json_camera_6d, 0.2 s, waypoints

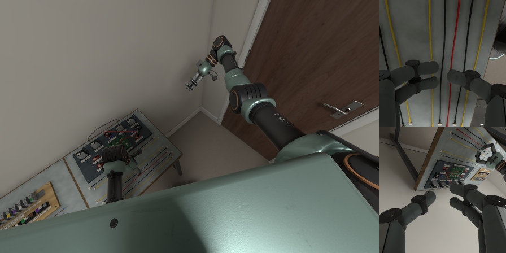R 3 -217 689, -63 64 44, -12 48 -87, 19, tips 0 -19 145, 12 18 146, -12 17 147. L -302 231 715, 0 51 86, 70 62 -36, 10, tips 0 14 130, 12 -13 130, -12 -13 130. Base. Camera 812, 0 -51 -86
{"right": {"position": [0.003, -0.217, 0.689], "rotation": [0.766, 0.602, 0.226, -0.123, 0.481, -0.868], "gripper": 0.019, "thumb": [0.000, -0.019, 0.145], "index": [0.012, 0.018, 0.146], "middle": [-0.012, 0.017, 0.147]}, "left": {"position": [-0.302, 0.231, 0.715], "rotation": [0.716, -0.602, 0.354, 0.698, 0.618, -0.362], "gripper": 0.010, "thumb": [0.000, 0.014, 0.130], "index": [0.012, -0.013, 0.130], "middle": [-0.012, -0.013, 0.130]}, "base": [0.000, 0.000, 0.000]}

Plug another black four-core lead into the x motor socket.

{"right": {"position": [0.002, -0.217, 0.689], "rotation": [0.766, 0.602, 0.226, -0.123, 0.482, -0.868], "gripper": 0.019, "thumb": [0.000, -0.019, 0.145], "index": [0.012, 0.018, 0.147], "middle": [-0.012, 0.017, 0.147]}, "left": {"position": [-0.294, 0.235, 0.739], "rotation": [0.713, -0.604, 0.355, 0.701, 0.615, -0.361], "gripper": 0.010, "thumb": [0.000, 0.014, 0.130], "index": [0.012, -0.013, 0.130], "middle": [-0.012, -0.013, 0.131]}, "base": [0.000, 0.000, 0.000]}
